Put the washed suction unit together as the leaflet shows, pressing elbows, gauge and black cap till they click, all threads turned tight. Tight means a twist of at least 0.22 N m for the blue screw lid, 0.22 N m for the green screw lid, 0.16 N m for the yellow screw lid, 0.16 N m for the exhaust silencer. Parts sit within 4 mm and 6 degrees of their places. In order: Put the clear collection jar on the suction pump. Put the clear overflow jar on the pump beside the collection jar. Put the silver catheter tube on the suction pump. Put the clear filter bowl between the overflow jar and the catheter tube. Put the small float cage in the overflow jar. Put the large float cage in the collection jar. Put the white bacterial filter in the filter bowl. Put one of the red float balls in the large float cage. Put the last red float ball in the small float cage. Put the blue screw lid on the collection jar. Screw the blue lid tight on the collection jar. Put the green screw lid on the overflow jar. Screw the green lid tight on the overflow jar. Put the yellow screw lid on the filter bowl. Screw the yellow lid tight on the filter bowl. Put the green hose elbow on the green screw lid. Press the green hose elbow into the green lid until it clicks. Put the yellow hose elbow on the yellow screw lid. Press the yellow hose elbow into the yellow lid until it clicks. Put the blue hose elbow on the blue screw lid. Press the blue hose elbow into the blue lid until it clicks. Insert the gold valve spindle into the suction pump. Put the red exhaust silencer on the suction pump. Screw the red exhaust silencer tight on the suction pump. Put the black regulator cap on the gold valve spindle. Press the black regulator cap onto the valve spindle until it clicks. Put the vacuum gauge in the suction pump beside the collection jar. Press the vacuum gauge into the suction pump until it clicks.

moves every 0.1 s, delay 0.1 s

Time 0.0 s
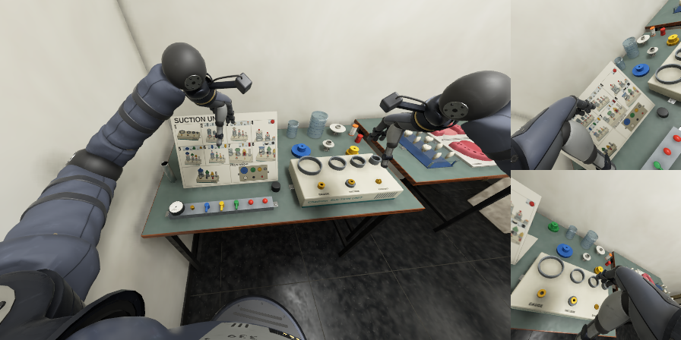C547 R589575345500600500520500598096t515488623i521606624m504606625r487607622l472604602e630560263 L479570362500600500480500402096t515512623i521394624m504394625r487393622l472396602e411568320

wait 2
R498501499500500501500
R496502499499500504500
R493503498499501506500
R491503497498502508500e501500498
R488505496497502510500e501499498
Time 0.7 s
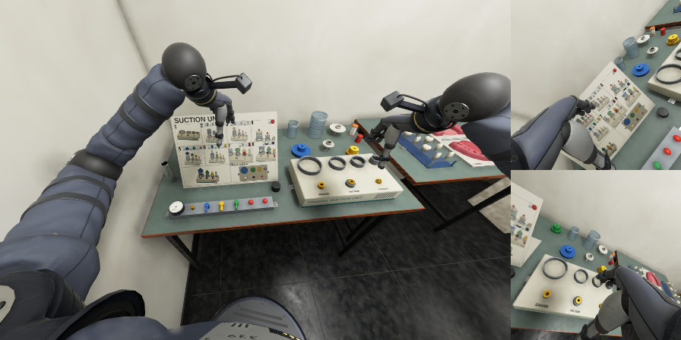C547 R587577345493600499521502598096t515488623i521606624m504606625r487607622l472604602e630561263 L479570362500600500480500402096t515512623i521394624m504394625r487393622l472396602e410568320

R485505495497502513500e502500496
R482505494496503515500e502502496
R480505492495504517500e503502494
R478504491494504520500e503503493
R476502490492505522500e503503493
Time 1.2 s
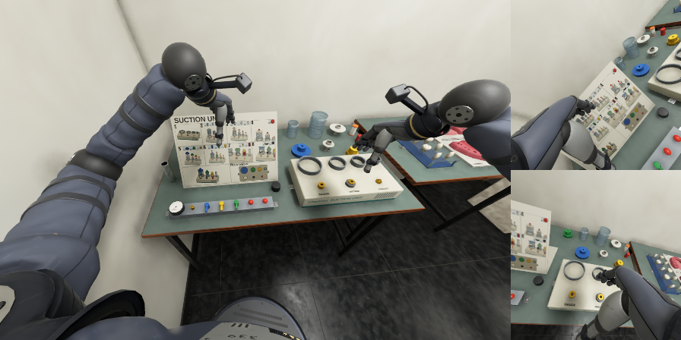C547 R578579342470595494523514596096t515488623i521606624m504606625r487607622l472604602e631561261 L479570362500600500480500402096t515512623i521394624m504394625r487393622l472396602e411568320

R475500489491507524500e502503494
R474497488489508526500e502502494
R474494488487509528500e503502492
R474490488484510529500e504502491
R475486488482512531500e504502490
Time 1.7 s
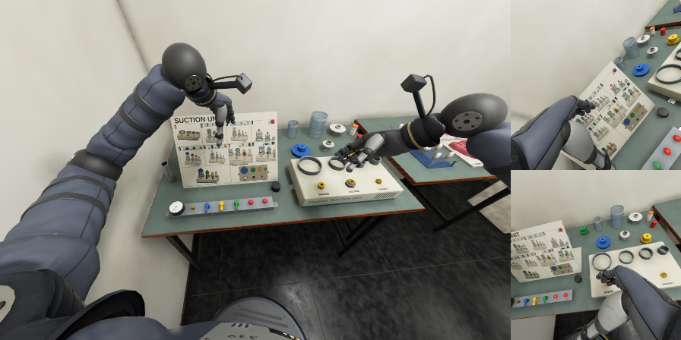C547 R561576335425565485522546586096t515488623i521606624m504606625r487607622l472604602e632563257 L479570362500600500480500402096t515512623i521394624m504394625r487393622l472396602e411568320

R478482489479513532500e503503491
R481479491477513533500e502503492
R485476494474514534500e503503490
R489473496471515535500e503501490
R494471500468515536500e503501490
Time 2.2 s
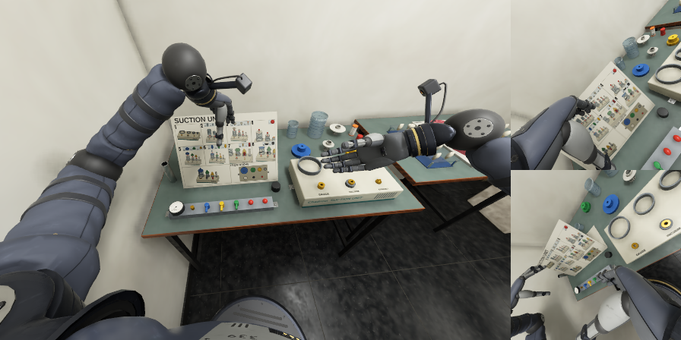C547 R549563331400503494499584554096t515488623i521606624m504606625r487607622l472604602e634564252 L479570362500600500480500402096t515512623i521394624m504394625r487393622l472396602e410568320

R500471503465515536500e503502489
R506473507463514537500e503503488
R512475511461514537500e503501488
R517479515458513538500e503501488
R522484518457512539500e503500488
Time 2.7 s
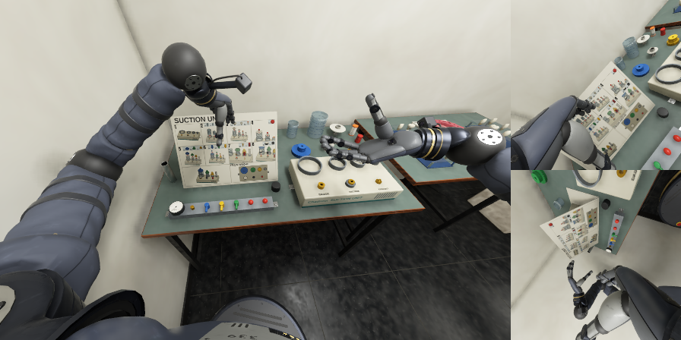C547 R553546336423449539445583500096t515488623i521606624m504606625r487607622l472604602e636565246 L479570362500600500480500402096t515512623i521394624m504394625r487393622l472396602e410568320

R526490520456511540500
R530496520455509540500
R532503520454508541500
R534509520454508543500e503498487
R534515519454509544500
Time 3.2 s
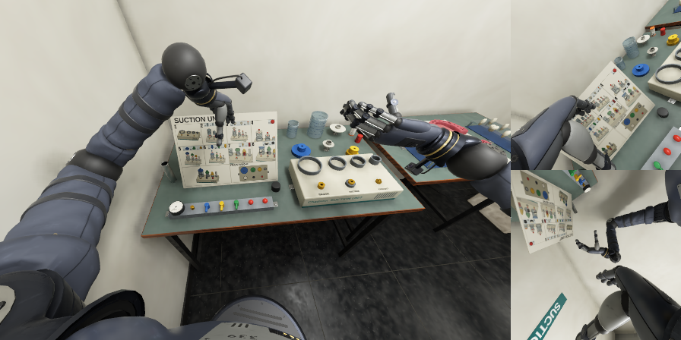C547 R568544348468461587405516473096t515488623i521606624m504606625r487607622l472604602e637565240 L479570362500600500480500402096t515512623i521394624m504394625r487393622l472396602e411568320

R533522518453509545500
R531528518453510546500
R527531517454513544500
R520530515458514538500
R512526513464514529500
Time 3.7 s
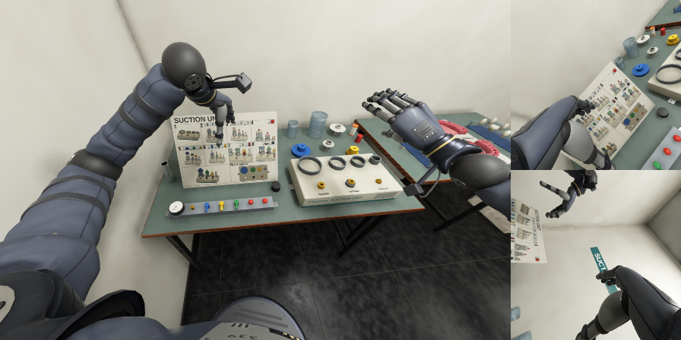C547 R588561358492538592436427525096t515488623i521606624m504606625r487607622l472604602e638564236 L479570362500600500480500402096t515512623i521394624m504394625r487393622l472396602e410568320

R506521510470513521500
R503516508474512514500
R502513505477512510500
R500510503480511507500
R499508500481511505500
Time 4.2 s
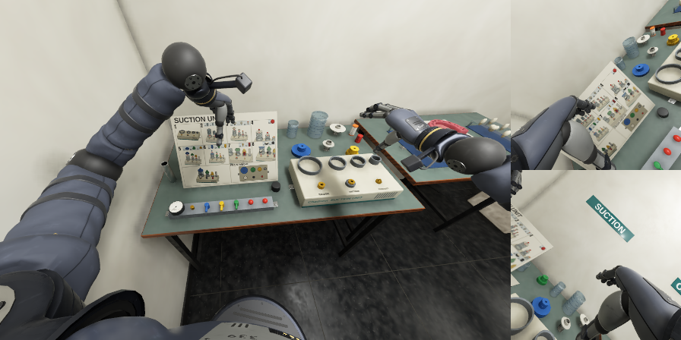C547 R590573362491577564472437572096t515488623i521606624m504606625r487607622l472604602e637565242 L479570362500600500480500402096t515512623i521394624m504394625r487393622l472396602e411568320

R499506498482511504500
R499504496483510503500
R499503494484510502500
R499503492485509501500
R498502490486509501500
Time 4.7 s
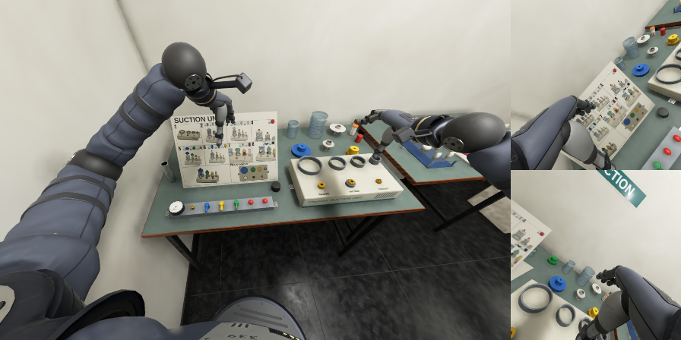C547 R590576359495592538492462592096t515488623i521606624m504606625r487607622l472604602e634564251 L479570362500600500480500402096t515512623i521394624m504394625r487393622l472396602e411568320

R499501490487509501500e496499512
R499500490488508501500e495499513
R499499489489508500500e495499512
R499498489490507499500e495498512
R499498490491506500500
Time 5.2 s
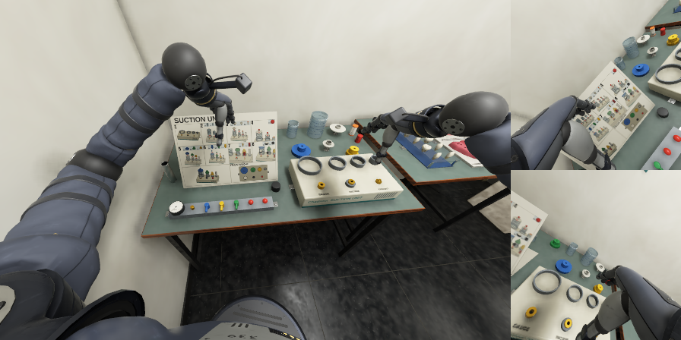C547 R590577353497598518506482598096t515488623i521606624m504606625r487607622l472604602e632563258 L479570362500600500480500402096t515512623i521394624m504394625r487393622l472396602e411568320

R500498491492506500500
R500498491493505499500
R499498492494504499500
R499497493495504499500
R500498494496503499500e498501504
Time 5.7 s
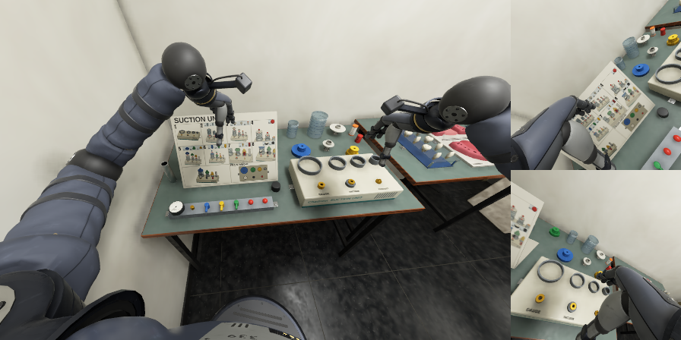C547 R589576347499600504517496599096t515488623i521606624m504606625r487607622l472604602e631561262 L479570362500600500480500402096t515512623i521394624m504394625r487393622l472396602e411568320

R500499496497502500500e499502502
R500500498e498501503
R500500499
hold
hold
hold
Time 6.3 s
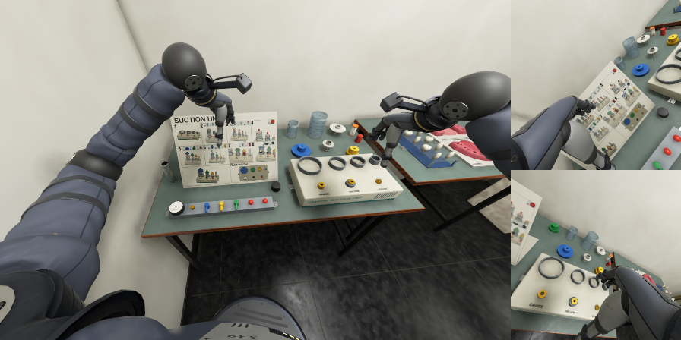C547 R589576345499600500519500598096t515488623i521606624m504606625r487607622l472604602e630562263 L479570362500600500480500402096t515512623i521394624m504394625r487393622l472396602e411568320

Li501500500r500508501l500501501
Li502500500m501500500r500538496l502520507
Li502500500m502500500r502563471l505552498
Lr502553450l507562471
Lr502525452l505540452
Lr501504474l502513463
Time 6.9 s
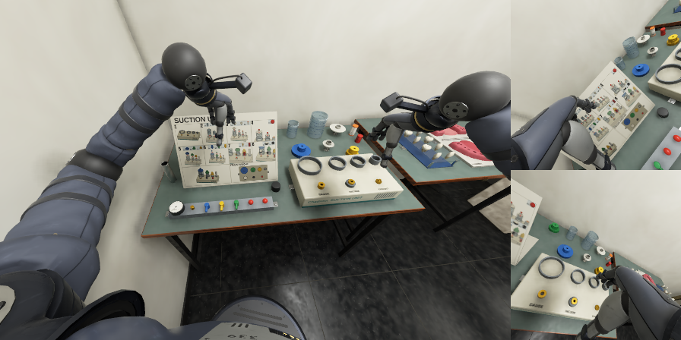C547 R589576345499600500519500598096t515488623i521606624m504606625r487607622l472604602e630562263 L479570362500600500480500402096t515512623i523394624m506394625r489459583l478458588e411568320

Ll500500483
Lr500500498
L504503500500501500500r500500498l500499497
L510510500500502500500e499497500
L518518501500503500500e501498501
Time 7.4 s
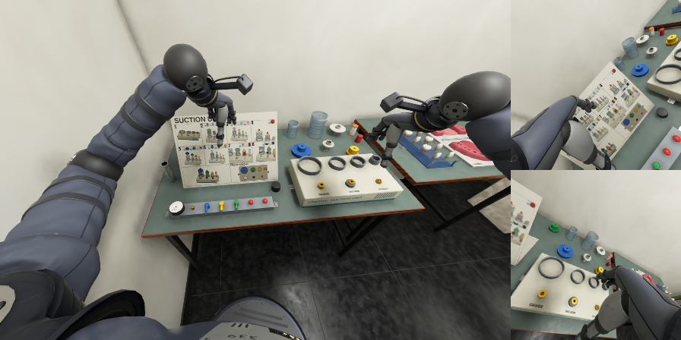C547 R589576345499600500519500598096t515488623i521606624m504606625r487607622l472604602e630562263 L481571362500600500479500402096t515512623i523394624m506394625r490460567l478461560e411568320

L524524501500505500500
L530530501500507500500l501500500
L533533502500508500500
L534535502500509500500
L533535501501509499500
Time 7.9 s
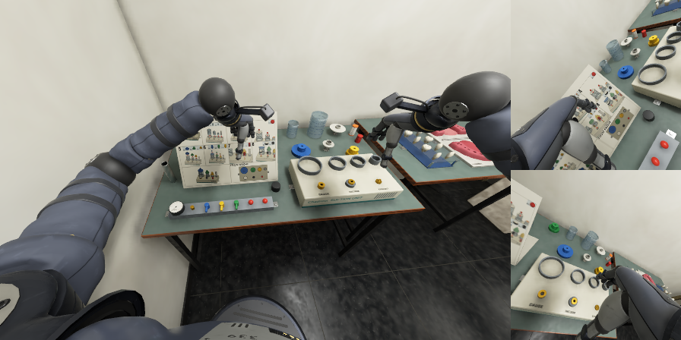C547 R589576345499600500519500598096t515488623i521606624m504606625r487607622l472604602e630562263 L495586362499600500468499405096t515512623i523394624m506394625r490460566l479461559e416572322

L532536501501509499500
L531537501500509500500
L529535501500508500500
L525532501500506500500
L518527500500505499500
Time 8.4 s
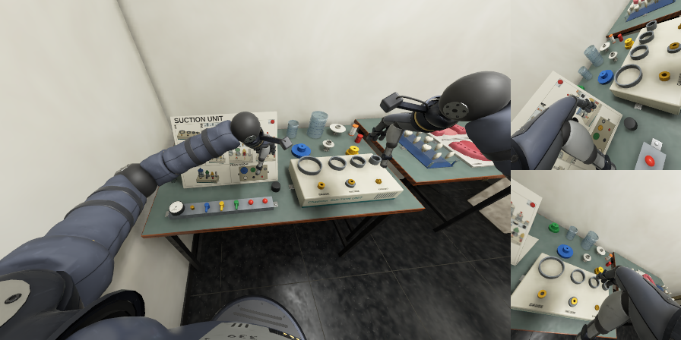C547 R589576345499600500519500598096t515488623i521606624m504606625r487607622l472604602e630562263 L512605363499600500454499411096t515512623i523394624m506394625r490460566l479461559e426582321

L511521500501504499500
L504513500
L501505500
L501501500500500500500
hold
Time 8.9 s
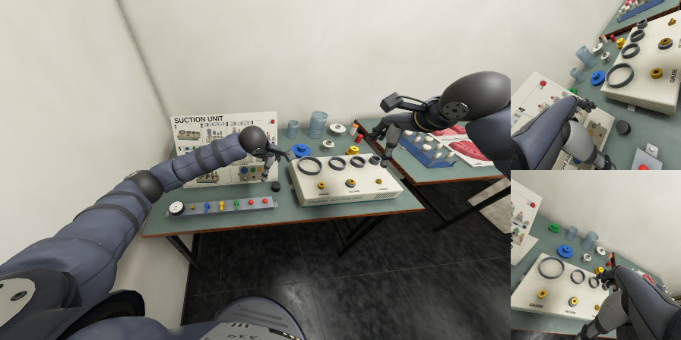C547 R589576345499600500519500598096t515488623i521606624m504606625r487607622l472604602e630562263 L516613363500600500450500414096t515512623i523394624m506394625r490460566l479461559e429586320

hold
R500498500 L499498500
R500494500e500494501 L499494500e500497499
R500488500e500488501 L500488500e501490499
R500482499e500482500 L500482499e501483499
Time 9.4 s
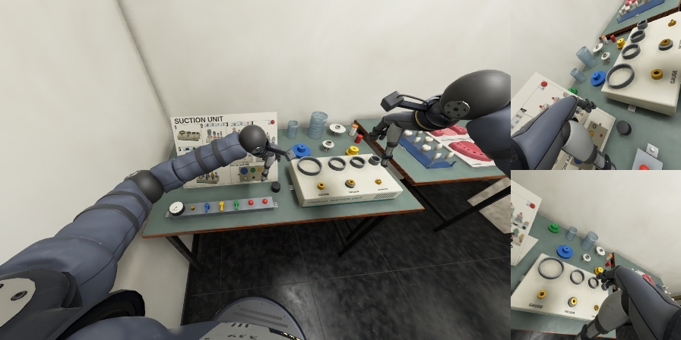C547 R589575345499600500519500598096t515488623i521606624m504606625r487607622l472604602e630562263 L516613363500600500450500414096t515512623i523394624m506394625r490460566l479461559e429587320

R500478499e500478501 L500478499e500478500
R500474500e499476502 L500474499e500476501
R500473500e499476502 L500473500e501476501
R499476500e500477501 L500476501e500477500
R500477500e500477501 L500477500e500478500
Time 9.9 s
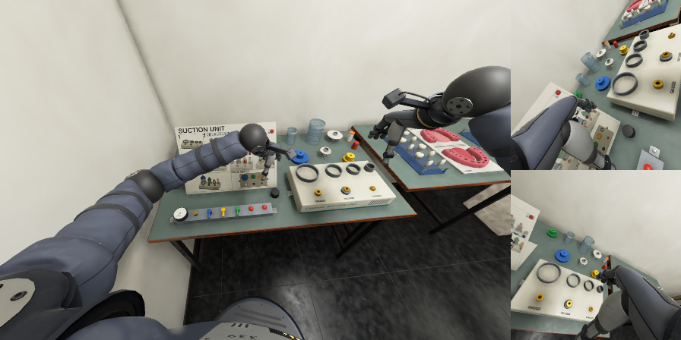C547 R589574345499600500519500598096t515488623i521606624m504606625r487607622l472604602e630562264 L517612363500600500450500414096t515512623i523394624m506394625r490460566l479461559e429587320

R500478500e500478501 L499478500e500478500
R500478500e500478500 L500478500e500478500
R500479499e500478500 L500479500e500478500
R500479499e500479500 L500479500e500479500
R500480500e500479501 L500479500e500480500
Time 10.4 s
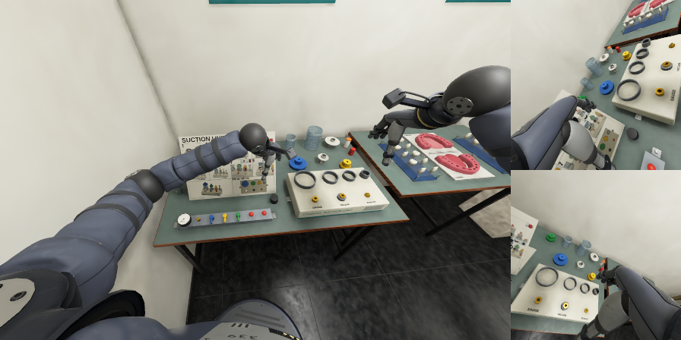C547 R589574345500600500519500598096t515488623i521606624m504606625r487607622l472604602e630562264 L516612363500600500450500414096t515512623i523394624m506394625r490460566l479461559e429587320

R500480500e500480501 L500480500e500480500
R500480500e500480501 L500480499e500480500
R500481500e500480500 L499481500e500481500
R500481500e500481501 L500481500e500481500
R500481500e500481501 L500482500e500481500
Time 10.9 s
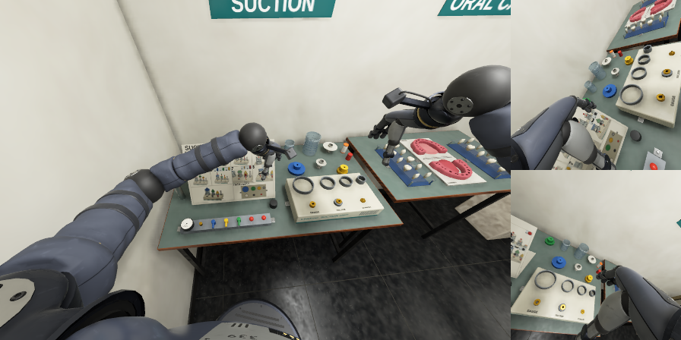C547 R589574345499600500519500598096t515488623i521606624m504606625r487607622l472604602e630562264 L516611363500600500450500414096t515512623i523394624m506394625r490460566l479461559e429587320

R499483500e500482500 L500483500e500482499
R500487500e500483498 L500487500e499483498
R500492499e500488499 L500492499
R500498499
hold
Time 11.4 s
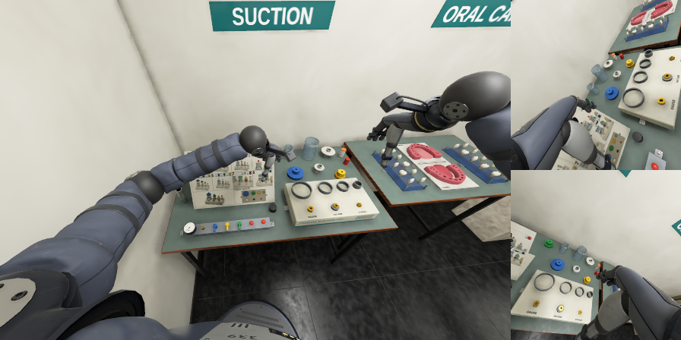C547 R589576345499600500519500598096t515488623i521606624m504606625r487607622l472604602e630562263 L517613363500600500450500414096t515512623i523394624m506394625r490460566l479461559e429587320

hold
hold
hold
B502500497
B507500488
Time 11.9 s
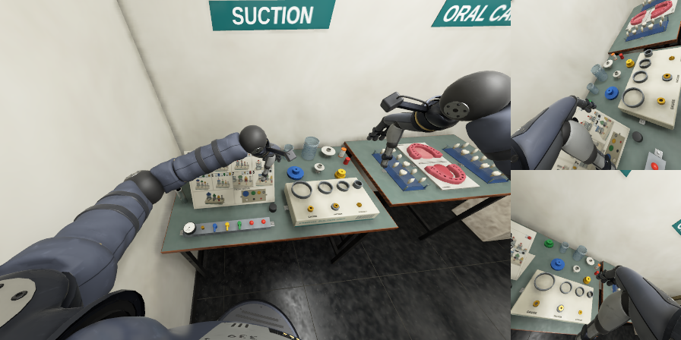C547 R589575345499600500519500598096t515488623i521606624m504606625r487607622l472604602e630561263 L516613363500600500450500414096t515512623i523394624m506394625r490460566l479461559e429587320

B513500475
R502501502500501500500 L502501502 B520499461
R504501502 B527499450
R504501501 L504501501 B533498441
B537498433
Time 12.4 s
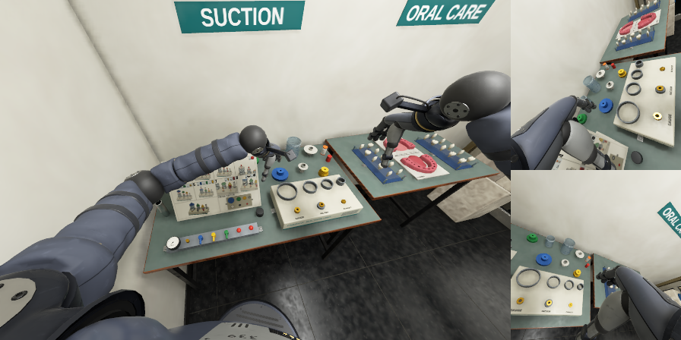C547 R590575345500600500520500598096t515488623i521606624m504606625r487607622l472604602e629561264 L517613363500600500450500414096t515512623i523394624m506394625r490460566l479461559e427587317

B540497428
R501500499 B541497425
B541497425
B540497427
B538497431
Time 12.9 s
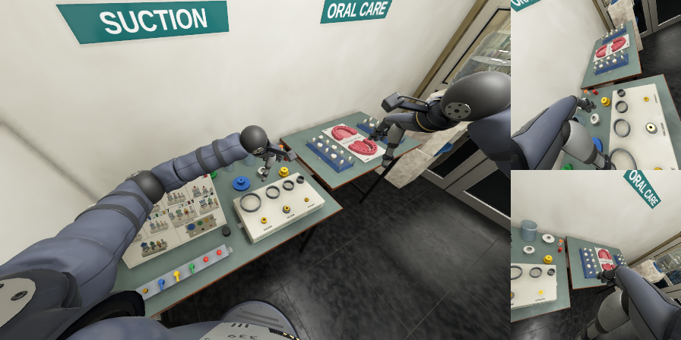C547 R590575345500600500520500598096t515488623i521606624m504606625r487607622l472604602e628561264 L517613363500600500450500414096t515512623i523394624m506394625r490460566l479461559e426587316

B535498437
R499499499 B530498447
B524499457
L498499499 B517499468
R498498498 B510499481
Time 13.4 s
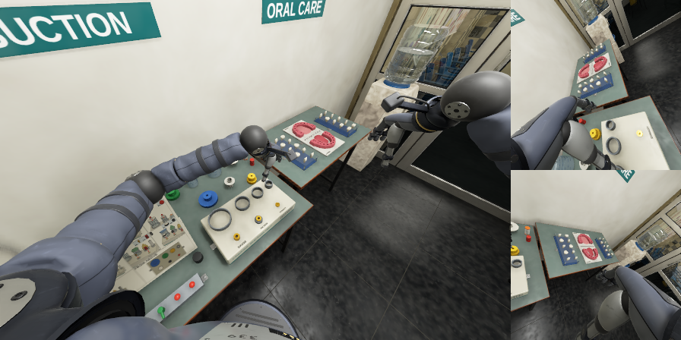C547 R590576345499600500520500598096t515488623i521606624m504606625r487607622l472604602e629561263 L517613363500600500450500414096t515512623i523394624m506394625r490460566l479461559e428586318

R497498498 B505499494
R497498499 L497499498 B508500510
B517500525
R498501504 L498501503 B528500540
R499503507499499500500 L499503506 B537501554
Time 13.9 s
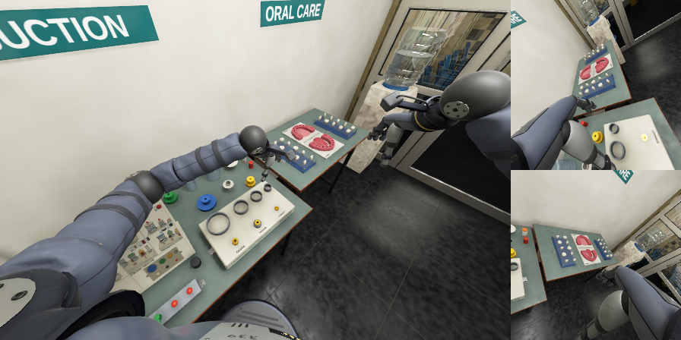C547 R589575346500600501520499598096t515488623i521606624m504606625r487607622l472604602e630562262 L516612364500600501450501414096t515512623i523394624m506394625r490460566l479461559e430587322

R499503507 B545502566
R498501504 L498501503 B550503572
B552503575
B551504575
B548504570
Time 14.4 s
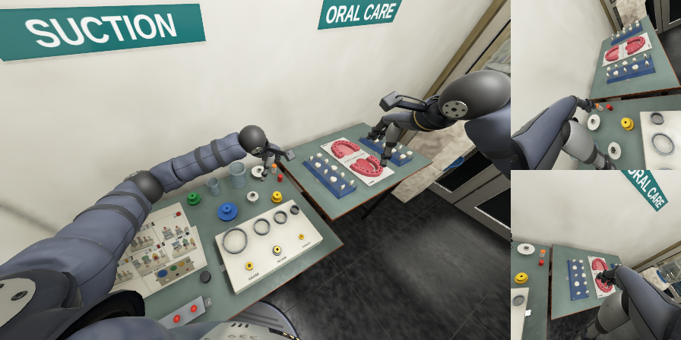C547 R589575346499600500519500598096t515488623i521606624m504606625r487607622l472604602e630561257 L516613363500600500450500414096t515512623i523394624m506394625r490460566l479461559e431586319

B542503561
B535502549
B526502537
R501498495 B515501522
L501498496
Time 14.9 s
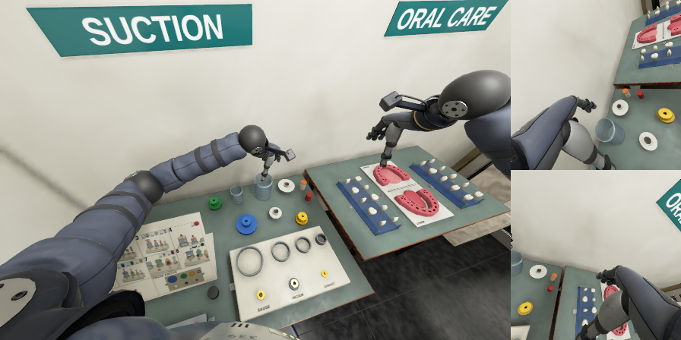C547 R589576345500600500519500598096t515488623i521606624m504606625r487607622l472604602e630561261 L516613363500600500450500414096t515512623i523394624m506394625r490460566l479461559e429586319

R502498494
L502498496
hold
hold
hold
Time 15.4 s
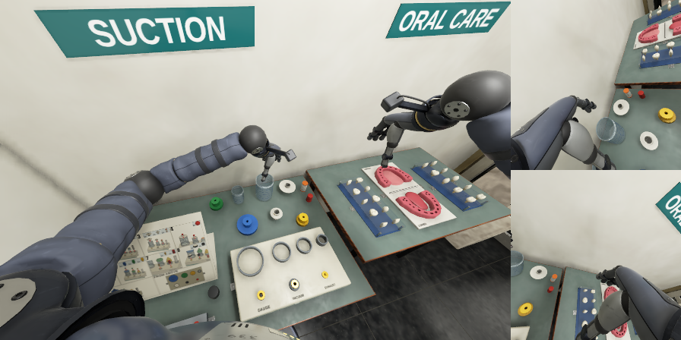C547 R589575345499600500519500598096t515488623i521606624m504606625r487607622l472604602e630561264 L516613363500600500450500414096t515512623i523394624m506394625r490460566l479461559e429587321

hold
hold
hold
hold
L499507508
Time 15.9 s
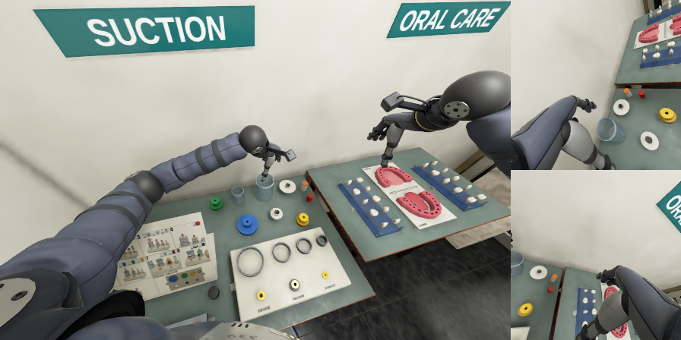C547 R589575345499600500519500598096t515488623i521606624m504606625r487607622l472604602e630561264 L516613363500600500450500414096t515512623i523394624m506394625r490460566l479461559e429587320

L498514516
L498522524
L498528529
L498533532
L498536533500501500500
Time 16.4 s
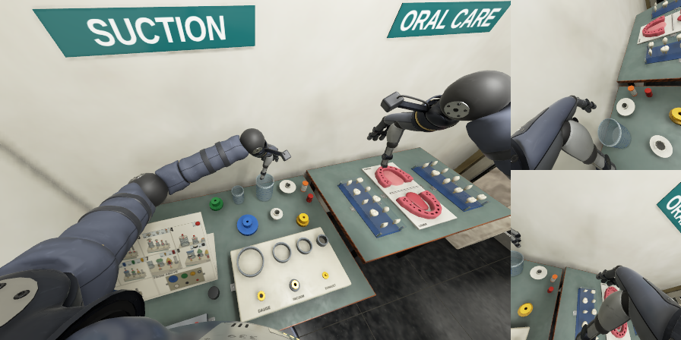C547 R589575345500600500519500598096t515488623i521606624m504606625r487607622l472604602e630561263 L516624374500600500450500414096t515512623i523394624m506394625r490460566l479461559e431589320

L498539531
L498540528
L498538521
L499535515
L499528509
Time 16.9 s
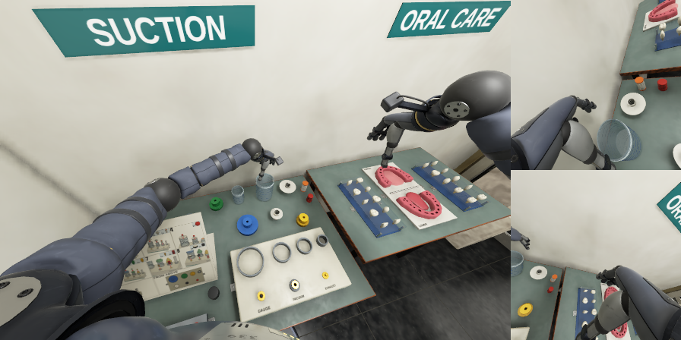C547 R589575345500600500519500598096t515488623i521606624m504606625r487607622l472604602e630561263 L515642388500600499449499414096t515512623i523394624m506394625r490460566l479461559e438592318

L500519504
L500509501
hold
L499500500
hold
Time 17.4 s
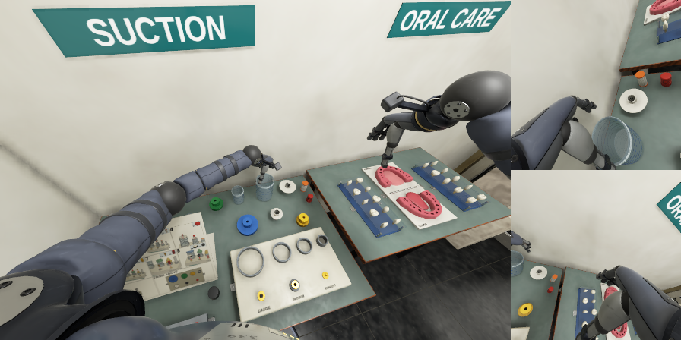C547 R589575345499600500519500598096t515488623i521606624m504606625r487607622l472604602e630561263 L515651390500600500449500414096t515512623i523394624m506394625r490460566l479461559e442595317

L500500500
hold
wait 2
L499505495e496500499
L499511491
L499517493
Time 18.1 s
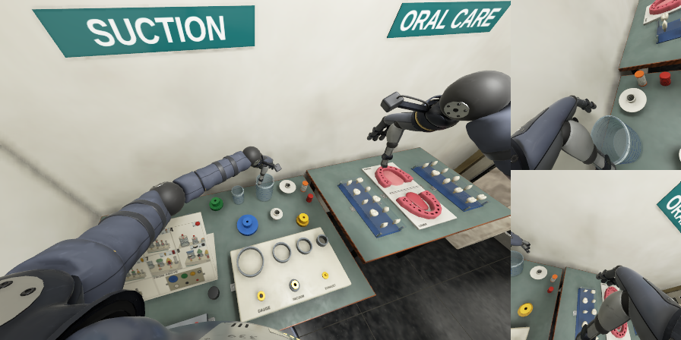C547 R589576345499600500519500598096t515488623i521606624m504606625r487607622l472604602e630562263 L514653389500600500449500414096t515512623i523394624m506394625r490460566l479461559e441595317

L499520497
L500519499
L500516500
L500509500
hold
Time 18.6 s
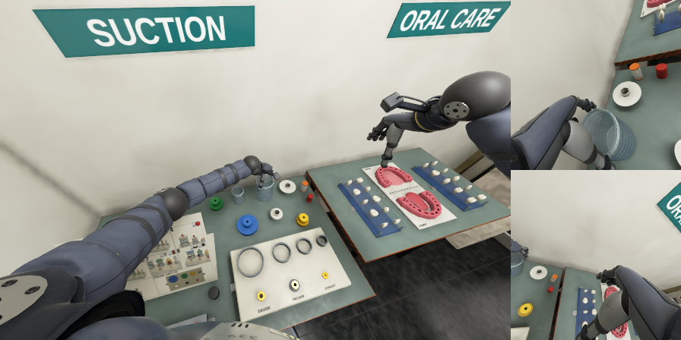C547 R589576345499600500519500598096t515488623i521606624m504606625r487607622l472604602e630562263 L514662388500600500449500414096t515512623i523394624m506394625r490460566l479461559e442598315

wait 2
Lt500496501i500507501m500504500
Li500508501m500505500
Lt500496501i501507501m500505500
Lt500493501i501505500m500505500
Li500505500m500505500
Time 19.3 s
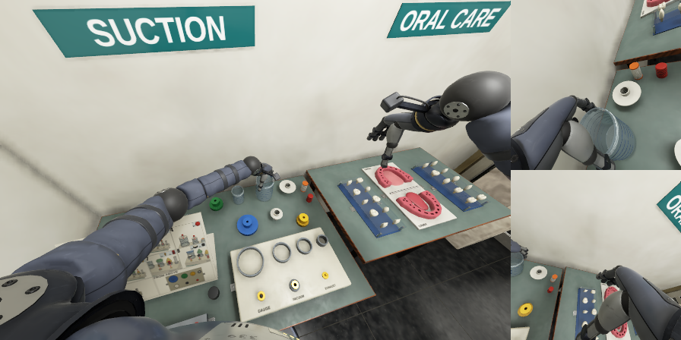C547 R589576345499600500519500598096t515488623i521606624m504606625r487607622l472604602e630562263 L514662388500600500449500414093t515509624i523402625m506398625r490460566l479461559e443599315

L500500500t500499500i500499500m500505500
Lm500505500
Lt500499500i500501500m501500500
Lt500489502i500506501m500503501r500500499l500500499
Lt500480502i499510501m500507500r500500497l500500497
L500499500t500475502i499512501m500511500
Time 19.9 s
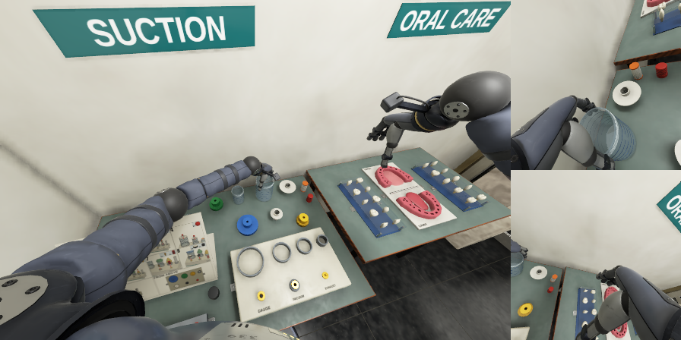C547 R589576345499600500519500598096t515488623i521606624m504606625r487607622l472604602e630562263 L514662388500600500449500414086t515505624i524404625m506403625r490460566l479461559e443599315

L500493500i499513501m500511499r500500497l501500497
L500486500500501500500m500512499r500500497l501499498
L499478497500504500500t501478501l501499498
L498473491500507500500r500500497l500500498
L496472483500510499500
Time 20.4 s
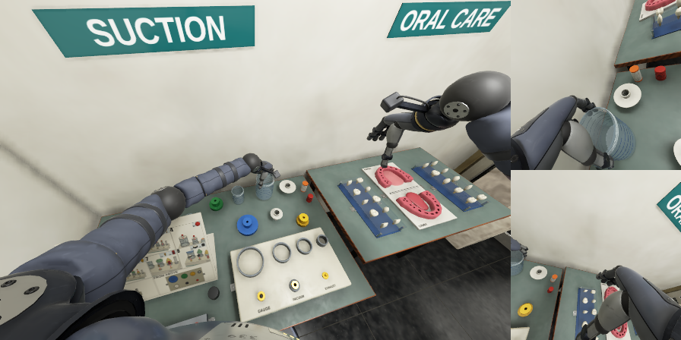C547 R589576345499600500519500598096t515488623i521606624m504606625r487607622l472604602e630561263 L514659387500600500448500415083t515503625i524405626m506404625r490460561l479460555e440597315

L494473475500513500500m500511500r500499497l500500498
L493476466500515500500e467493498
L493479460499517500500
L491482457499518500500r500499498l500499499
L491485455499519500500
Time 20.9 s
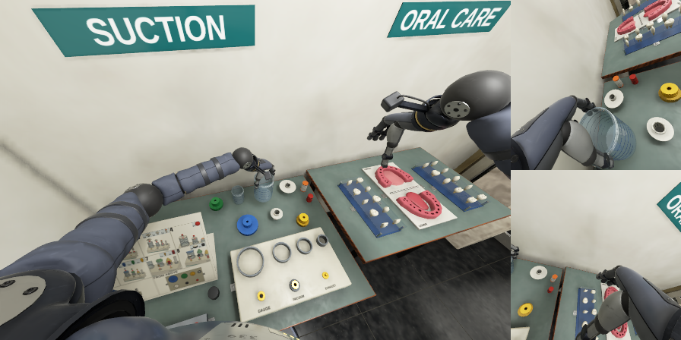C547 R589575345499600500519500598096t515488623i521606624m504606625r487607622l472604602e630561263 L511643373500600501428500431083t515503625i524405625m506404625r490459558l479460553e425594315

L491488455499520500500
L492490456499519500500r499499499l500499499
L492491456499519500500
L492492456499519500500
L491492456500519500500
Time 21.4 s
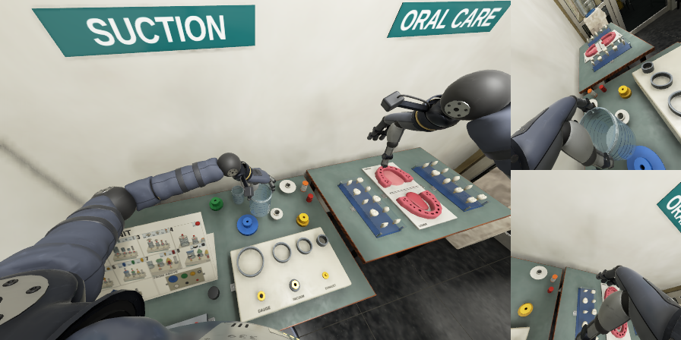C547 R589575345499600500519500598096t515488623i521606624m504606625r487607622l472604602e630561263 L507637349500600500408500460083t515503625i524405625m506404625r490458556l478458551e410591310

L491493456500519500500e482491493
L491494455499519500500
L492493454499519500500
L491495452499520500500
L491495451499519500500
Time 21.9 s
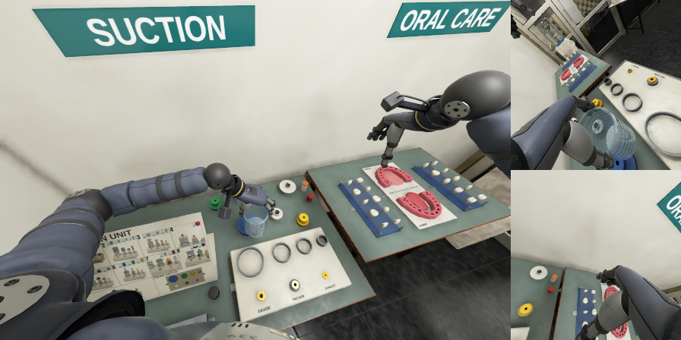C547 R589575345499600500519500598096t515488623i521606624m504606625r487607622l472604602e630561263 L502633328500600501400500491083t515503625i524405625m506404625r490458556l478458551e401588306

L491498452499517500500
L491501456499515500500
L494505467499512500500
L496508480500508500500
L498506491t502478501r500499500
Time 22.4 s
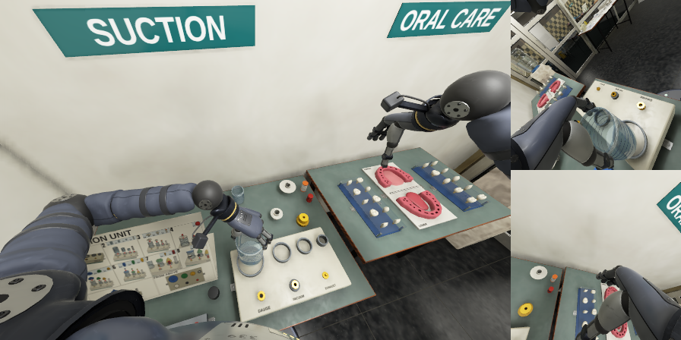C547 R589575345499600500519500598096t515488623i521606624m504606625r487607622l472604602e630561263 L497633302501600500403501524083t515503625i524405625m506404626r490458556l478458551e396587301

L500502498
hold
hold
hold
L500500499
L501503498
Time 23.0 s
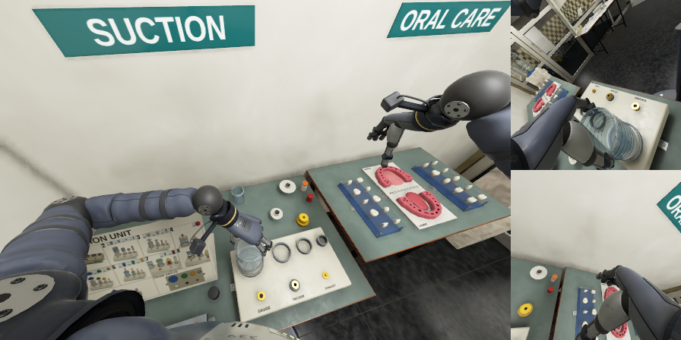C547 R589575345499600500519500598096t515488623i521606624m504606625r487607622l472604602e630561263 L497635300501600500404500527083t516503625i524405625m506404626r490457556l478458551e395588301

L501504498
L501505499
L500505499
L500505499
L500505500
